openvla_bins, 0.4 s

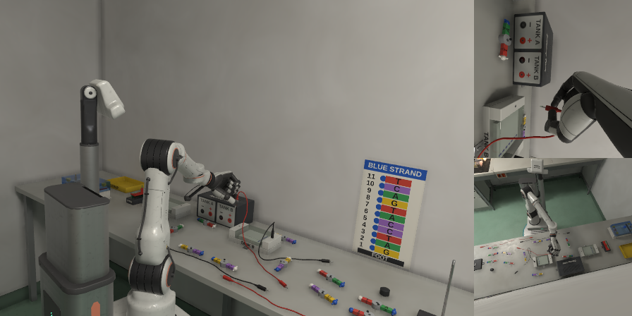R 9 199 1679, 76 63 17, 4 -30 95, 0, tips 25 52 154, 26 79 156, 9 64 89, -14 61 80, -31 59 72. Base. Camera 720, 7 -98 -21

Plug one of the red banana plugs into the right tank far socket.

143 131 128 112 125 108 0 128 127 129 128 129 129 128 128 128 128 128 128 128 128 128 128 128 128
